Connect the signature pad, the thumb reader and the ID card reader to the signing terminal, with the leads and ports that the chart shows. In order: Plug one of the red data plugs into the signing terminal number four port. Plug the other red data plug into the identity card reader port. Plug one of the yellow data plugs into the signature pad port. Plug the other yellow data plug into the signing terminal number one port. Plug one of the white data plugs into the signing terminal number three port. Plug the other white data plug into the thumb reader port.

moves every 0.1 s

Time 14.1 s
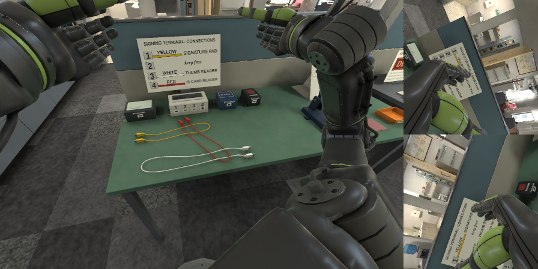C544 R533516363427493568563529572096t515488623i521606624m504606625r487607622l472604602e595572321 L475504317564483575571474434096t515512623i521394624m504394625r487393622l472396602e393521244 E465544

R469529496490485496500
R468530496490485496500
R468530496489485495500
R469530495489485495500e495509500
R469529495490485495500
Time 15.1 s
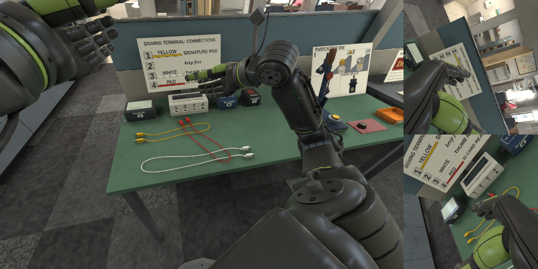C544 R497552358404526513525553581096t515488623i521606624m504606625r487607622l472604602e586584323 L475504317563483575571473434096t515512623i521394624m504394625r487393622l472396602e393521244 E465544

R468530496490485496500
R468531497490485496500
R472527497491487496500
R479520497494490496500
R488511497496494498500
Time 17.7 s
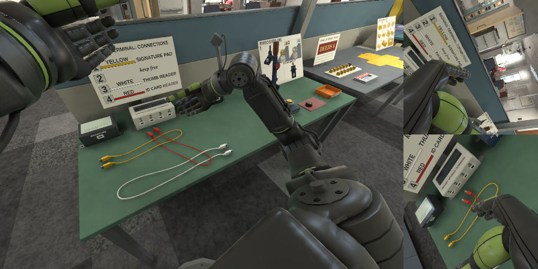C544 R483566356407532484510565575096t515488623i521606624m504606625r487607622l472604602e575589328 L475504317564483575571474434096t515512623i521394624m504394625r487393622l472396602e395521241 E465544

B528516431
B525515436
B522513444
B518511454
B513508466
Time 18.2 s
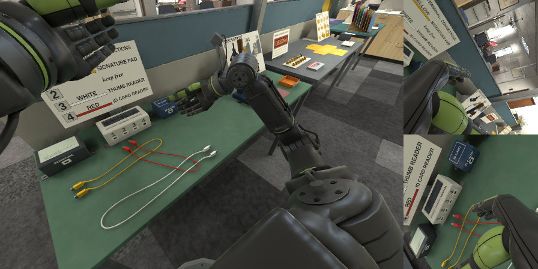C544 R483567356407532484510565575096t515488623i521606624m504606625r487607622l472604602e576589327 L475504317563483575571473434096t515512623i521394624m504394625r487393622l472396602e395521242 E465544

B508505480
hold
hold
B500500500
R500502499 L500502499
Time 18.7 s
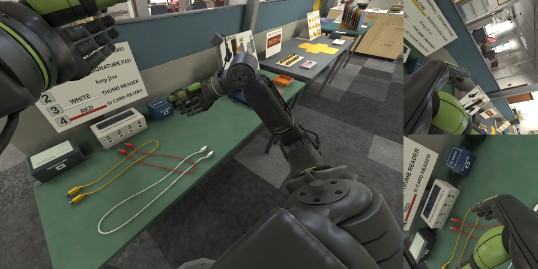C544 R483566356407532484510565575096t515488623i521606624m504606625r487607622l472604602e576589326 L475504317564483575571474434096t515512623i521394624m504394625r487393622l472396602e393521244 E465544

R498509500e499509500 L497509500e499510500
R498516499e499517500 L498517499e500518500
R500522498e501522499 L499523498e500523501
R501522498e502522498 L501522498e500522501
R500521499e501521499 L500521498e500521501
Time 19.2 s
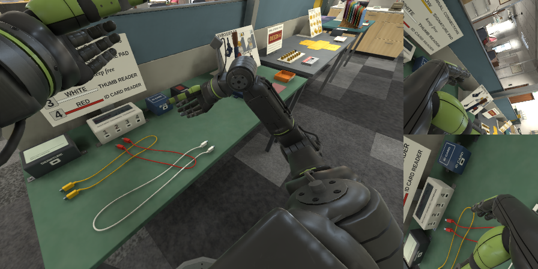C544 R483568356407532484510565575096t515488623i521606624m504606625r487607622l472604602e576589325 L475506317564483575571474434096t515512623i521394624m504394625r487393622l472396602e393521245 E465544

R499518499e500520500 L500519498e500520500
R499517499e499519501 L499518499e500519500
R500518498e500520500 L499518499e500519500
R500518498e500519500 L499517498e500519500
R500515499e499518502 L500514498e501517499
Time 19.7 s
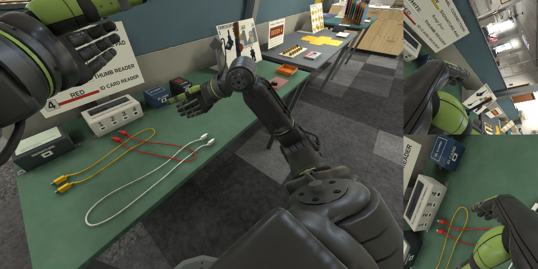C544 R482568356407532484510565575096t515488623i521606624m504606625r487607622l472604602e576589325 L475506317563483575571473434096t515512623i521394624m504394625r487393622l472396602e393521245 E465544

R500508499e498513503 L500509498e501512499
L500502498
hold
hold
hold
hold
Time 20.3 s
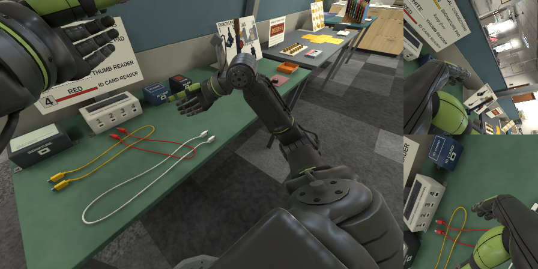C544 R483567356407532484510565575096t515488623i521606624m504606625r487607622l472604602e576589326 L475504317563483575571473434096t515512623i521394624m504394625r487393622l472396602e393521244 E465544

E508499
E532496
E565492
E595489
E613487
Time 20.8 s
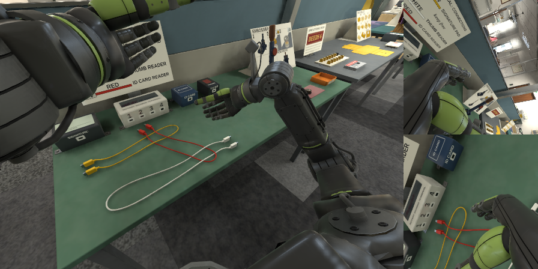C543 R511567357405532505526565571096t515488623i521606624m504606625r487607622l472604602e595590307 L495505320579483559554473420096t515512623i521394624m504394625r487393622l472396602e399522268 E478542

E614487
E596489
E563492
hold
hold
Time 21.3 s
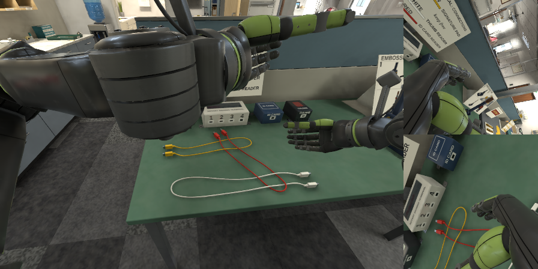C540 R567568338418532547555565552096t515488623i521606624m504606625r487607622l472604602e621591256 L537506313597483518513473404096t515512623i521394624m504394625r487393622l472396602e428523308 E505539

hold
hold
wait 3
Li499500500m500504500
Li498500500m500524497r500516501l500505502
Li496500500m501550480r500543492l502529507
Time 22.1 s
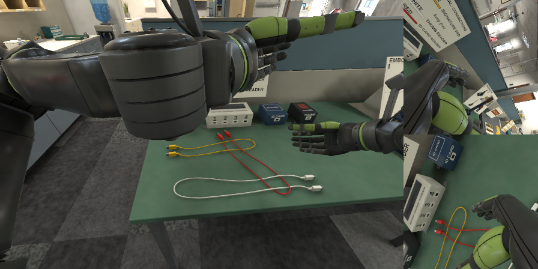C539 R569569337418532548556565551096t515488623i521606624m504606625r487607622l472604602e621591254 L538506312597483517512473404094t515512623i520394624m504411624r487404623l472400604e429523309 E505539

Li495500500m502554456r502562465l506557491
Lm502533457r503547448l507557463
Lm501511475l504531455
Lm500502493r501503481l501507468
Lm500501495l500500490
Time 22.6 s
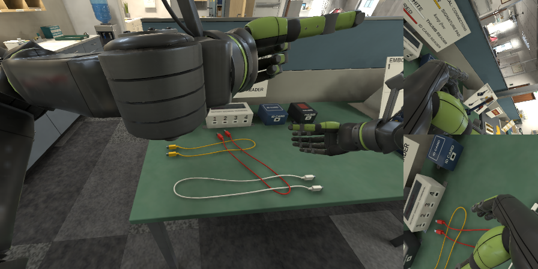C539 R569569337418532548556565551096t515488623i521606624m504606625r487607622l472604602e621591254 L538506312597483517512473404071t515512623i515396624m506456578r490461570l478461562e429523309 E505539

Lr500499496l501500495
Ri499500500m500496500
Ri497500500m500476497r500484501l500495502 Lr500500498l500500498
Ri496500500m501450480r500456492l502471507 Lr500500499
Ri495500500m502446456r502439465l506443491
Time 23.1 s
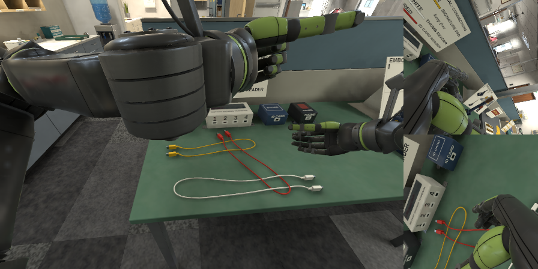C539 R569569337418532548556565551082t515488623i518605624m505565613r487573618l473584608e621591254 L538506312597483517512473404071t515512623i515396624m506456574r490460566l479461560e429523309 E505539

Rm502467457r503454448l507443463
Rm501489475l504469455 Ll500499500
Rm500498493l501493468
Rm500499495l500500490
Rr500501496l501500495
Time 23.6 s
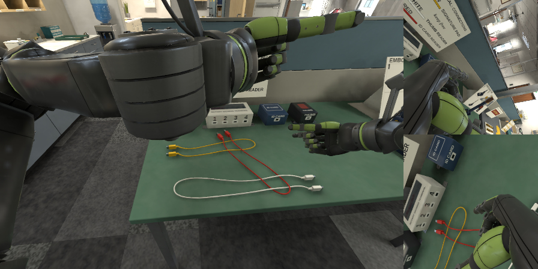C539 R569569337418532548556565551072t515488623i515605624m506544576r490540570l479538562e621591254 L538506312597483517512473404071t515512623i515396624m506456574r490460566l478461559e429523309 E505539

hold
Rr500500498l500500498
Rr500500499
hold
hold
Rl500501500
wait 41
L497504507501500504500t500491501i500509501
L495510517501499509500t500488501i500512501
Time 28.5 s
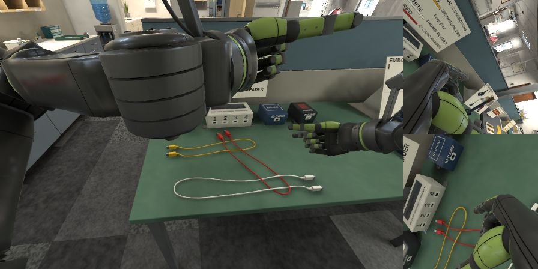C539 R569569337418532548556565551072t515488623i515605624m506544574r490540566l478539559e621591254 L538507313598485516512474404067t515510624i515399625m506456574r490460566l478461559e428524309 E505539

L492516528501499513500t500486501i500510500
L490521535502499517500t500487500i500505498
L489525537502500519500t500487500i500508499
L488526536502501519500t500487500i500512500
L486529536501502518500t500488500i500513500
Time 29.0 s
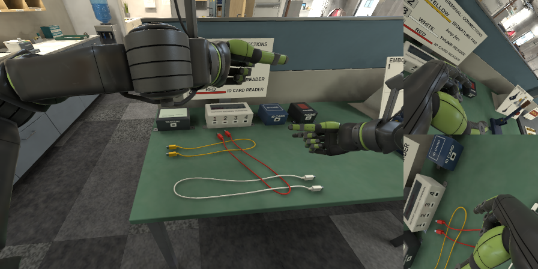C539 R569569337418532548556565551072t515488623i515605624m506544574r490540566l478539559e621591254 L534520332597515517520483403037t515488624i515417625m506456574r490460566l478461559e419527308 E505539

L485532535501503518500t500490500i500512500e486504495
L483534534501505518500t500491500i500511500
L481534532502506517500t500493500i500505500
L479536530502506516500t500498500i500504500
L479537528501507516500t500499500i500503500
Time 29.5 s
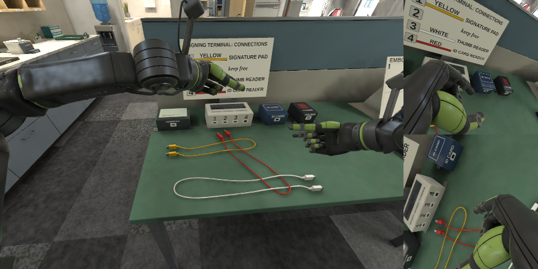C539 R569568337418532548556565551072t515488623i515605624m506544574r490540566l478539559e621591254 L525541351589545509514492401017t515476624i515430625m506457574r490460566l478461559e412531306 E505539

L477538527501508515500t501492498i501511498m500500498r500500498l501500499
L476539524502508513500t500496499i500504499m500500499r500499500l501500500
L474540522502508512500t499501500i499498500m500500501
L474540521502509512500t499504501r500500501
L472540519502509511500e492512498
